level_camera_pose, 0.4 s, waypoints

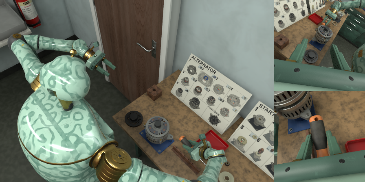R 238 1196 542, -47 64 61, 79 0 61, 33. L -169 940 853, 80 41 -45, -43 -15 -89, 54. Base. Camera 1283, -2 80 60, 100 3 0
R560799386453564561579500561033 L458735463580541455457485411054 B500500500

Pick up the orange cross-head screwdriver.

R546777390440535572576500565000 L475740449574549454474458413054
